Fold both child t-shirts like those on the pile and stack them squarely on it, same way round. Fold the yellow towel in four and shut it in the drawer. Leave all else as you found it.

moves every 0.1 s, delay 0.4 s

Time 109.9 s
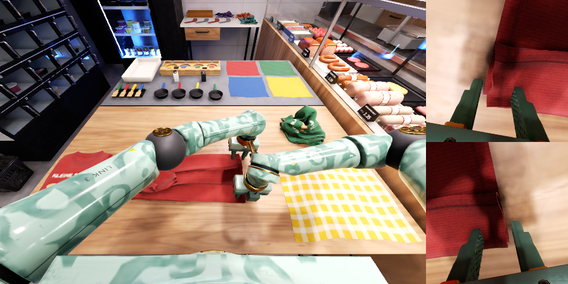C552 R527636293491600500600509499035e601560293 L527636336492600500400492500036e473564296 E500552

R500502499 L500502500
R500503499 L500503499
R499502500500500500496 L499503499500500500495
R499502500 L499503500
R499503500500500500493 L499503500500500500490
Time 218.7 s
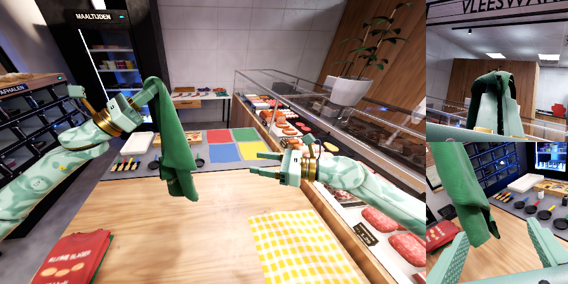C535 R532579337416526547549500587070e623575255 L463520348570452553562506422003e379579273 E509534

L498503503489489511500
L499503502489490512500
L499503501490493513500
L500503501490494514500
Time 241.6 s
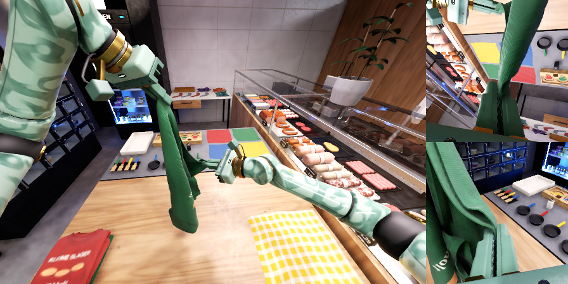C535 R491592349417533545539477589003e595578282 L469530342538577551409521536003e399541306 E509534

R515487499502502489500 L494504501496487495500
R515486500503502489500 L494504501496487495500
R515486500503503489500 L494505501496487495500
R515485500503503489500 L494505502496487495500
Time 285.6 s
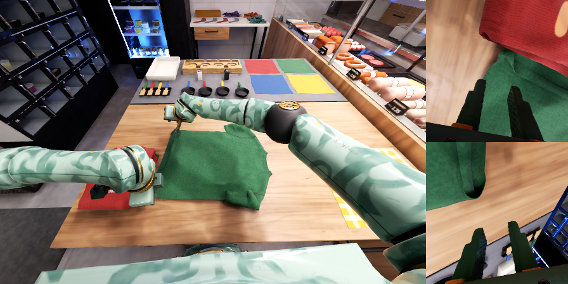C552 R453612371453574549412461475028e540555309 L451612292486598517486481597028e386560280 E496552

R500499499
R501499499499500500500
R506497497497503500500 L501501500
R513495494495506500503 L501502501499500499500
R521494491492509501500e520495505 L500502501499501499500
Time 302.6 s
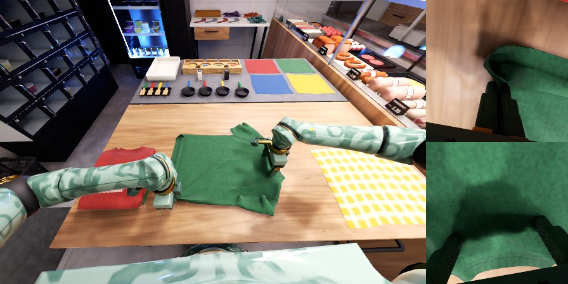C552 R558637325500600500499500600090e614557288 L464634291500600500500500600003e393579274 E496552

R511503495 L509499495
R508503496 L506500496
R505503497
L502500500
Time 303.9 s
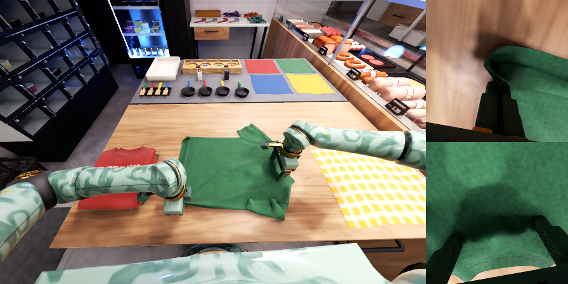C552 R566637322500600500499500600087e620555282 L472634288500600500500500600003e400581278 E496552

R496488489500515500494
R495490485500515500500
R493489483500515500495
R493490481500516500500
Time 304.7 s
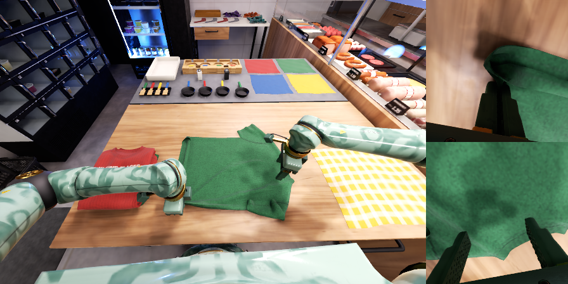C552 R563625314500600500533500594066e623552279 L472634288500600500500500600003e400581278 E496552

R495499482500515500497
R495500481500516500500
R495501481499516500496
R496502482499515500500
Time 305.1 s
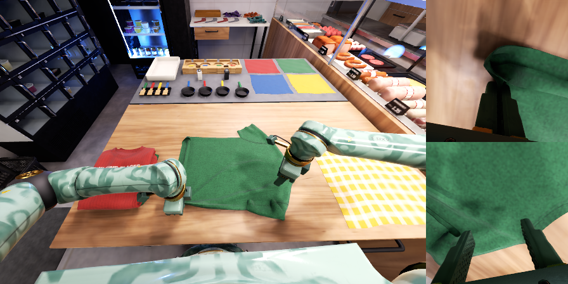C552 R560623305500600500555500584057e625552277 L472634288500600500500500600003e400581278 E496552

R496502481500515500496
R496503480500516500500
R496504482500515500500
R497504486500511500500
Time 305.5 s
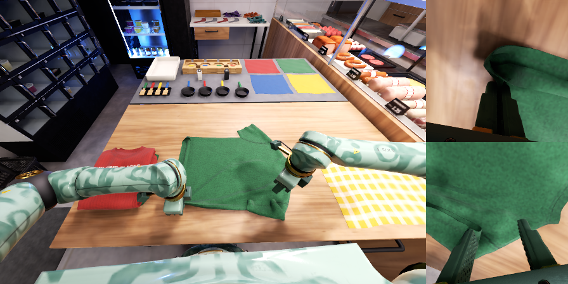C552 R558623297500600500574500568050e625554275 L472634288500600500500500600003e400581278 E496552

R498503490500507500500
hold
R500500498500501500500
hold
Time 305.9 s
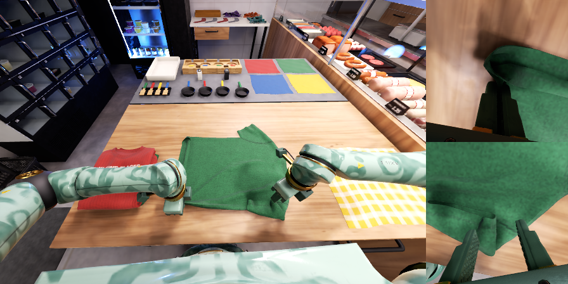C552 R556624289500600500588500548046e625557273 L472634288500600500500500600003e400581279 E496552

hold
R497506502500503500500
R496513504500506500500
R496516503499506501500
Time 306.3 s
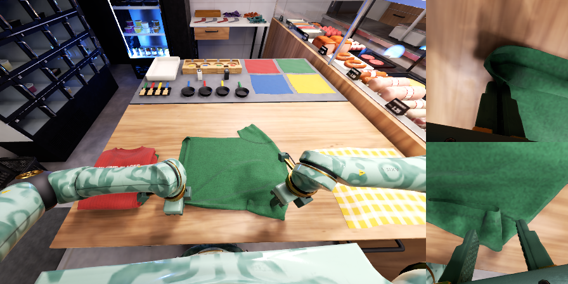C552 R555625286500600500591500542046e625558273 L472634288500600500500500600003e400581278 E496552

R497515502500506501500
R499515500
R500515500
R500509500
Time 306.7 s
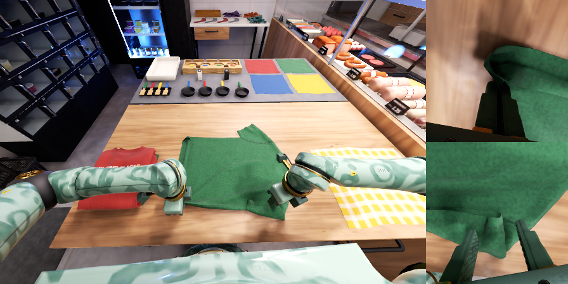C552 R554629287500600500593500537046e624560274 L472634288500600500500500600003e400581278 E496552

R500502500500500500500
R500500499500500500497
R500499499500500500490
R500499499500500500490
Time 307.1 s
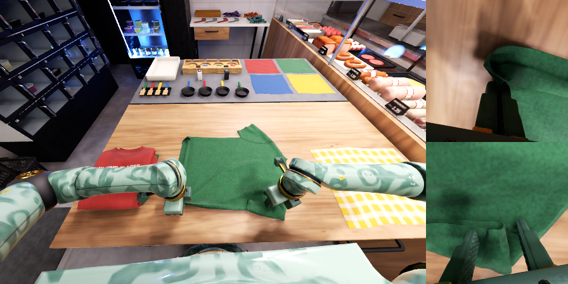C552 R554635288500600500594500533046e623563273 L472634288500600500500500600003e400581278 E496552

R500499500500500500490
R500500500
R500500500500500500497
R500500500500500500490
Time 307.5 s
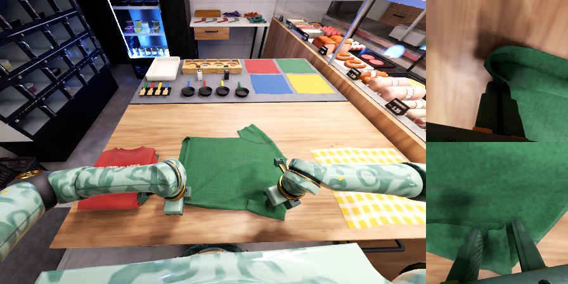C552 R554636288500600500594500533033e623564273 L472634288500600500500500600003e400581278 E496552

R500499500500500500490
R499499499500500500492
R500500499500500500494e499497502
hold
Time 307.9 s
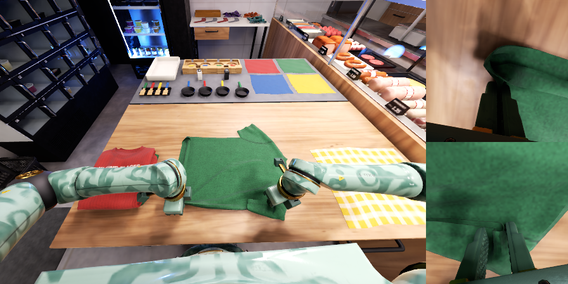C552 R554636288500600499594501533016e623564273 L472634288500600500500500600003e400581278 E496552

R500499500500500500495
hold
hold
R500500500
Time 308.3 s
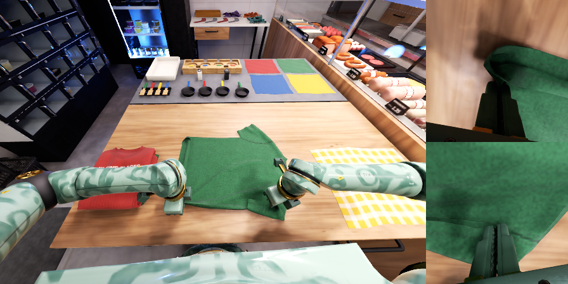C552 R554636288500600499594501533004e623564274 L472634288500600500500500600003e400581278 E496552

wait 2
R500496499498500500500 L500498500
R500491499495500500500 L500496500
R500485499492500500500 L500494501
R500480500490500499500 L500492502499499500500
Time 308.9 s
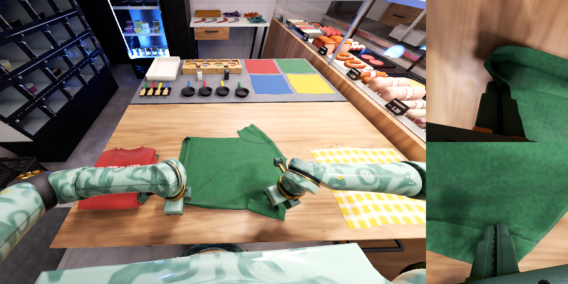C552 R554636288500600499594501533002e623563274 L472634288500600500500500600003e400581278 E496552

R500477500490501499500 L500492502
R500476501492501500500 L500493503499500500500
R500476502494501500500 L500494503
R500476503496502500500 L500495504498500500500
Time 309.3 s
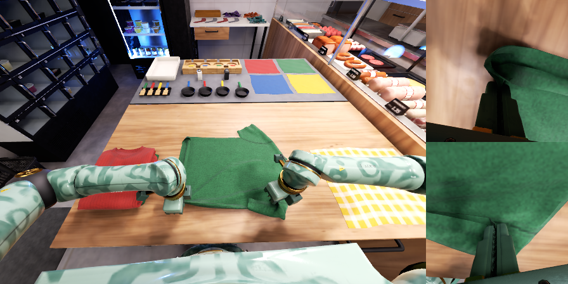C552 R554631288500600491594503533002e623562275 L472632288500600500500500600003e400580279 E496552

R500476503496502499500 L500496505497500500500
R500477505496502499500 L500496505497500500500
R500478507497502500500 L500496506497500499500
R500479509498501500500 L500496506496500499500
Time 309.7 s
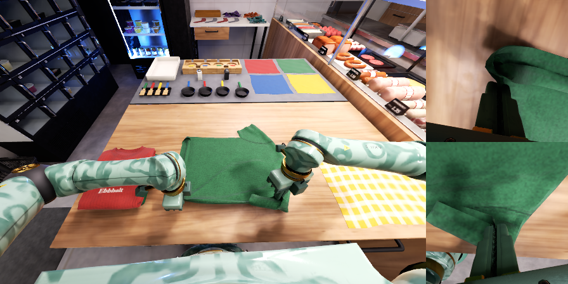C552 R554620288500598480595506530002e622557278 L472629290500600498500502600003e400578281 E496552

R500480512498501499500 L499496507496500500500
R499482515498502499500 L500497507495500500500
R500487518498502500500 L500498508494500500500
R500493520498502500500 L500499508494500500500
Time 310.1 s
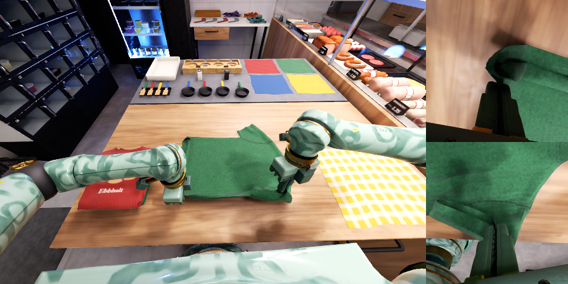C552 R554610291500597475596507527002e622553280 L472628292501600493500507600003e400576282 E496552

R500497522498502499500 L500499508494500500500
R500500522497502499500 L500500508494500500500
R500501522497502499500 L500500507495500500500
R500501523498502499500 L500500506495500500500
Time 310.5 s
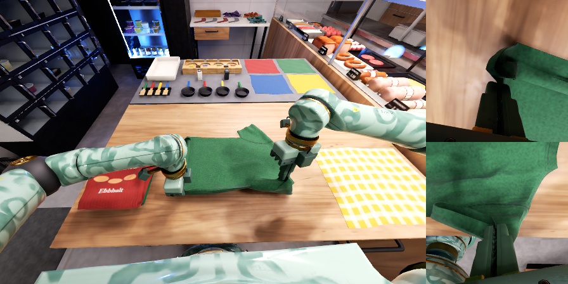C552 R554604299500596472597507525002e620550283 L472627296501599485500515599003e401574284 E496552

R500502522498502499500 L500501505494500500500
R501504522498502500500 L500502505494500500500
R501507520498502500500 L499502505495500500500
R500511518498501499500 L500502505495499500500
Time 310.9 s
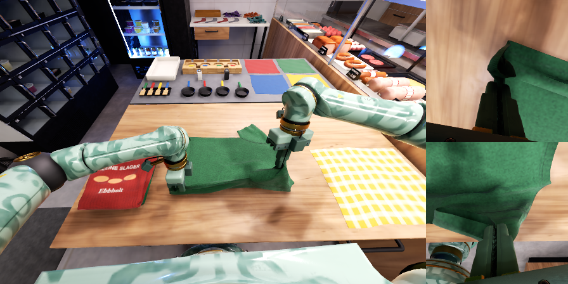C552 R554604309500594467597507521002e616549288 L472627299501597476500524597003e403573286 E496552

R500514518498501499500 L500502504495500500500
R500515517498501500500 L500502504495500500500
R500517515498501500500 L500502503495500500500
R500517514499501499500 L500502503496500500500
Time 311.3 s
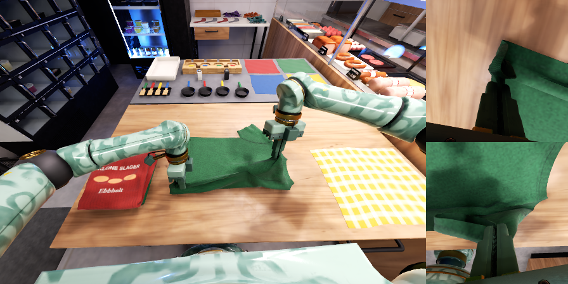C552 R554606318500593463598507518002e611549293 L472628301501595468500532595003e405573287 E496552

R500517514499501499500 L499503503496500500500
R500518513 L499503502496500500500
R500519513500500500500 L500503502496500500500
R500520512 L500502502496500500500
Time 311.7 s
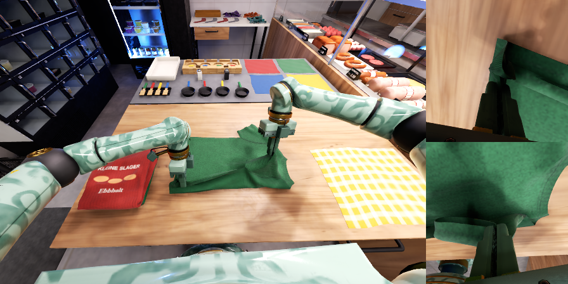C552 R554614326500592460598507517002e606552297 L472629303501592460500540592003e408573289 E496552

R501520511500500500500 L500502502496500501500e506504501
R500520509 L500502501496500500500e507507499
R500516507 L500502501497500500500e505506498
R500511504 L500501500e504505499
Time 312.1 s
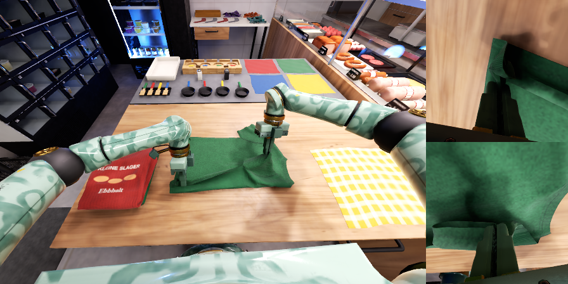C552 R554622332500591458598507516002e600555300 L472630304501589455500545589003e410573290 E496552

R500506501500500500500
hold
hold
L500500499499500500500
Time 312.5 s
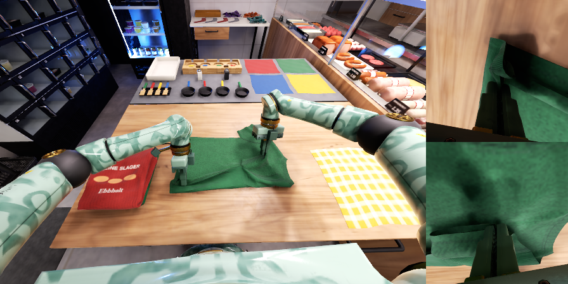C552 R554630336500591458598507516002e594559302 L472631305501587450500550587003e413575290 E496552

hold
hold
hold
R500493497
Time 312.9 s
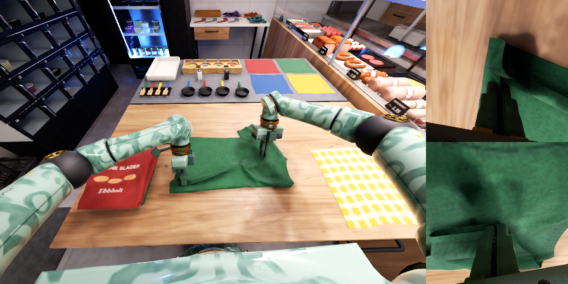C552 R554631336500591458598507516002e594560302 L472631305501587450500550587003e413576289 E496552

R500486494
R501479490501500500500
R500474487
R500473485
R500473482500500500500
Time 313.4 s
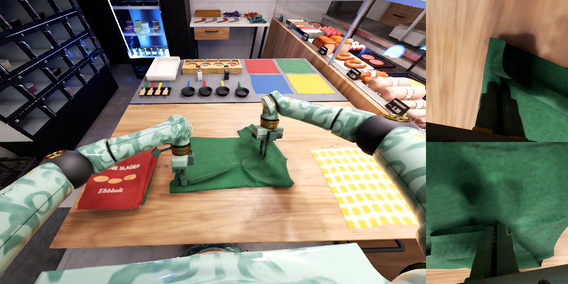C552 R554630335500591458598507516002e594559302 L472631305501586449500551586003e413576289 E496552

R500473481501500500500
R500474481501500501500
R500475480500499501500
R500477478500498501500
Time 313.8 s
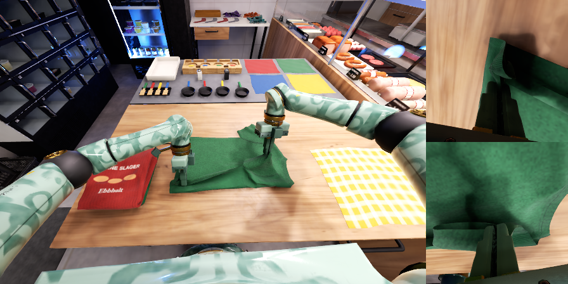C552 R554620330500591459598507516002e601554300 L472631305501586449500551586003e413576289 E496552

R500478477501499500500
R500480476501499500500
R500483474500498501500
R500486472499498501500
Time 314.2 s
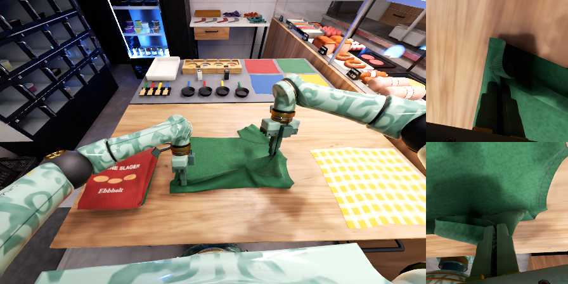C552 R554608322500592461598507517002e608549296 L472631305501586449500551586003e413576289 E496552

R501488470498499501500
R501489469497499501500
R502492469
R502495469497498500500 L499500500
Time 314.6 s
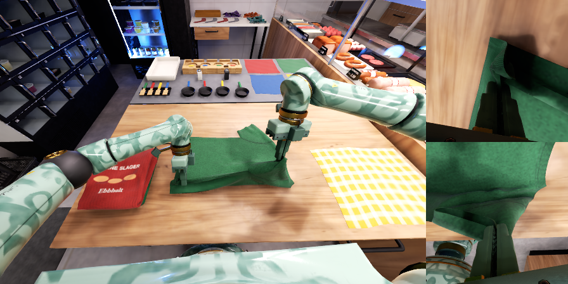C552 R554600311500593463598508520002e614546291 L472631305501586449500551586003e413576289 E496552

R502499467496498500500
R502504468494499500500
R502509469493499501500
R502513472494499501500
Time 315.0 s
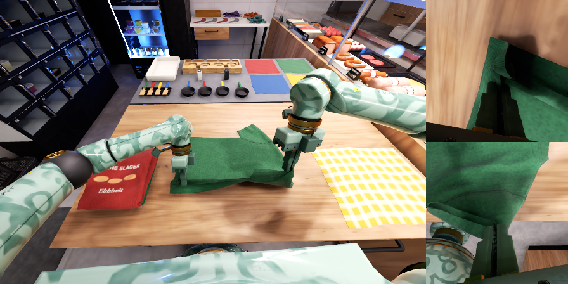C552 R555595298500592461597509521002e619546286 L472631305501586449500551586003e413576289 E496552

R502512478495499500500
R501510484
R500506492498500500500 L499500500
hold
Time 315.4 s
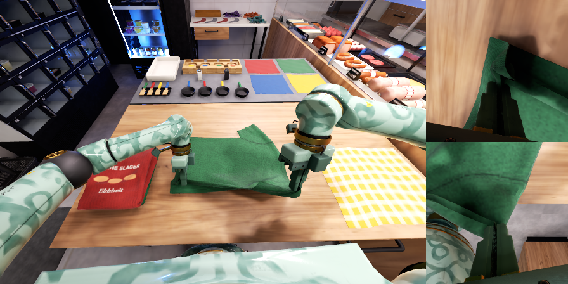C552 R555597284500589455597512522002e622548281 L472631305501586449500551586003e413576289 E496552

R501500499
hold
hold
hold
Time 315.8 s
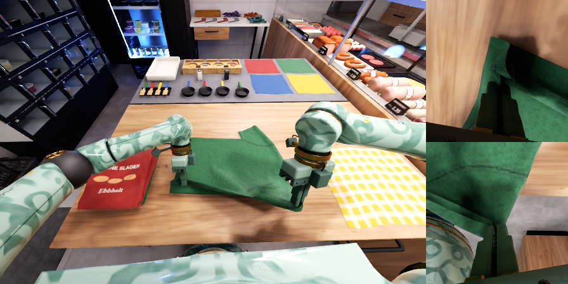C552 R556601277500587451597513522002e624551279 L472631305501586449500551586003e413576289 E496552

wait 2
R500497505501500500500
R500494511502500499500
R500492518503500499500
R499492524504500499500
R499494527505500499500
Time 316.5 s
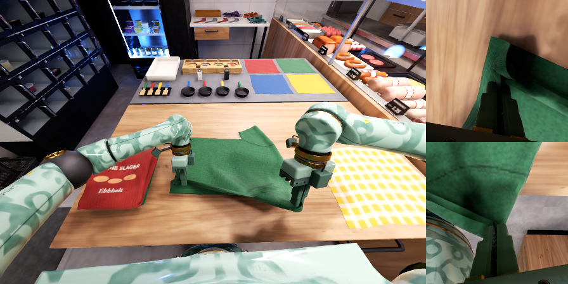C552 R556601277499587451597513522002e624551279 L472631305501586449500551586003e413576289 E496552

R499497528505500499500
R500500528504501499500
R500502527
R500504528502501500500
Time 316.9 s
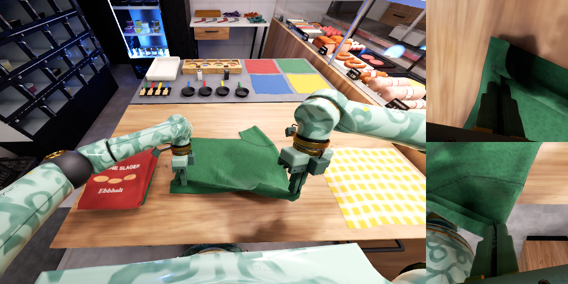C552 R555598286500590456597511522002e622549281 L472631305501586449500551586003e413576289 E496552

R500506527502501499500
R500508526502501499500
R500509526502502499500
R500511524
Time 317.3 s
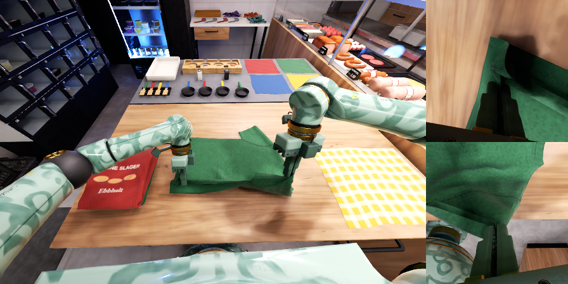C552 R555598298500592460597509521002e619547285 L472631305501586449500551586003e413576289 E496552

R501514522499501500500
R501517521499501500500
R500518519499501499500
R500519517499502499500
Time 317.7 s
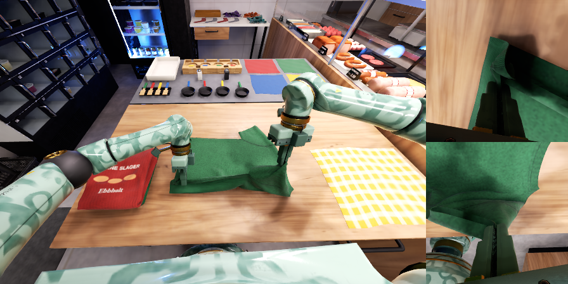C552 R555602310501592462598507519002e615548290 L472631305501586449500551586003e413576289 E496552

R500520515
R500521514500501500500
R500522513
R500523511499500500500
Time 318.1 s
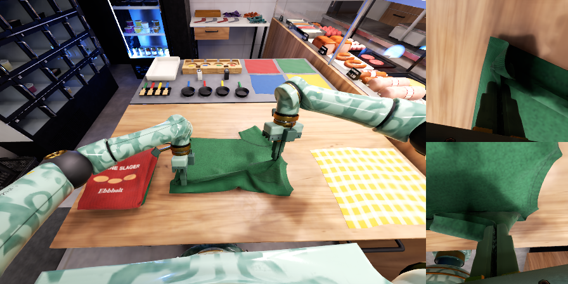C552 R555610319501591459598507518002e610550294 L472631305501586450500550586003e413576289 E496552

R500522509
R500519506
R500514503
R500507501
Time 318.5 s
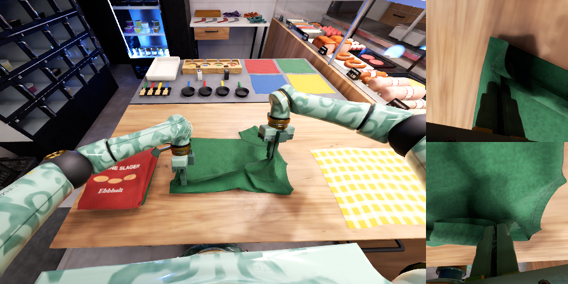C552 R555620325500591458598507516002e605554297 L472631305501586450500550586003e413576289 E496552

hold
hold
R500499499
hold
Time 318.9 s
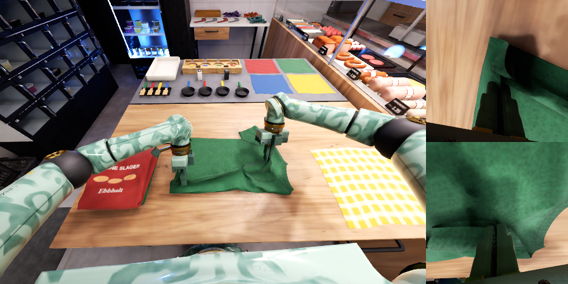C552 R555628328500590457598507516002e601558298 L472631305501586449500551586003e413576289 E496552

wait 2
R501504496501500499500
R501508493503500499500
R501508492503500500500
R501508492503501500500
hold
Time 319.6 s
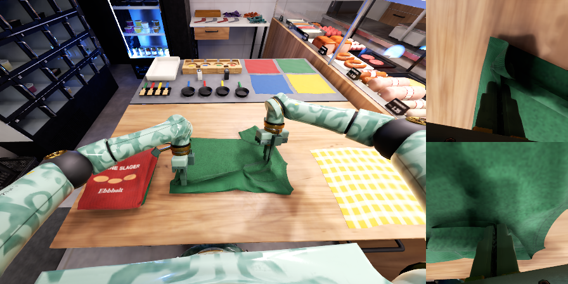C552 R555628328500591458598507516002e601558298 L472631305501586449500551586003e413576289 E496552

R500501498
hold
hold
R500500499500500500519 L500499499500500500527
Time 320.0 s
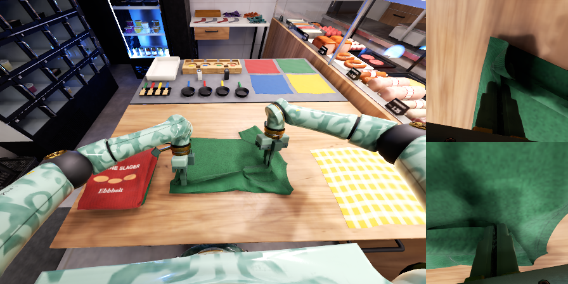C552 R556632325501592462599506516002e604560296 L472631305501586449500551586003e413576289 E496552

hold
L500500500
L500500500
R500498501 L500499502
R500495503 L500498505
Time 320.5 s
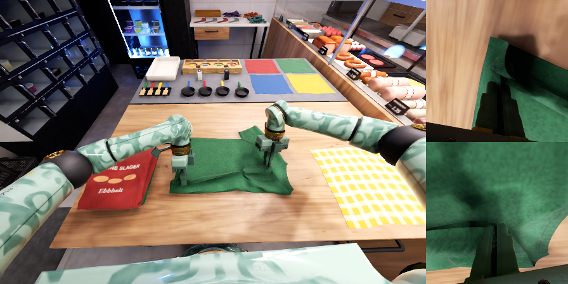C552 R556632324501593462599506516007e604561295 L472631305501586449500551586014e413576289 E496552

R500492506 L500496509
R500490509 L500494513
R500486512 L500491516
R500481514 L500485519
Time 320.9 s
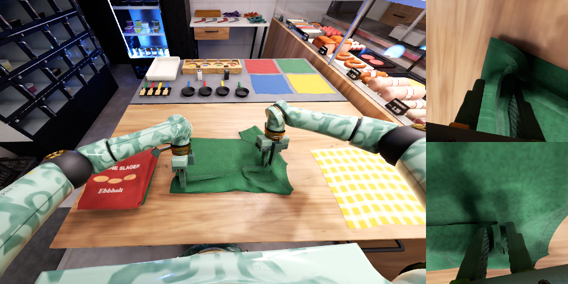C552 R556632324501593462599506516021e604561296 L472631305501586449500551586030e414576290 E496552

R500476517 L500479520
R500474520 L501475519
R500476519 L500474518
R500479516 L500475516
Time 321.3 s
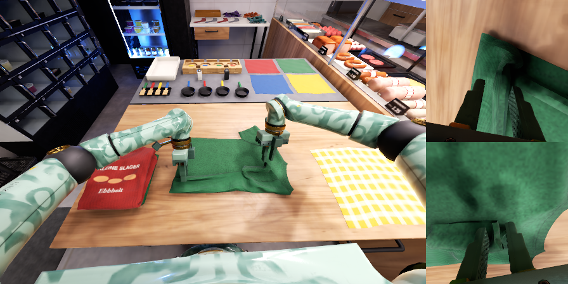C552 R556627328501592462599506516021e603558297 L472629311501586449500551586030e416573292 E496552

R500486510 L500482510
R500494504 L500492504
hold
hold
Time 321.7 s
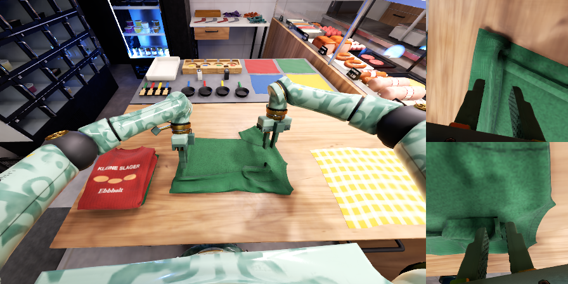C552 R556617337501592462599506516021e599551301 L472618320501586449500551586030e420565297 E496552

hold
R500499499 B503498498
B507493495
B512489492
B515486489
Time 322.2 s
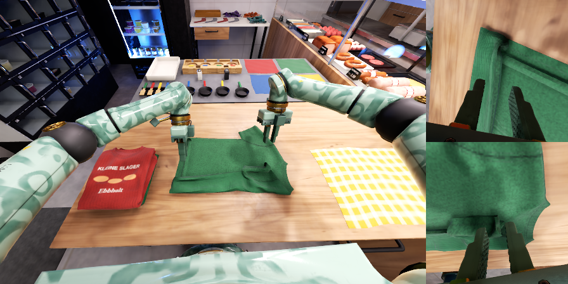C552 R556613340501592462599506516021e597549303 L472614322500586449500551586030e421562298 E496552

B518484487
B519483486
B517483487
B515485489
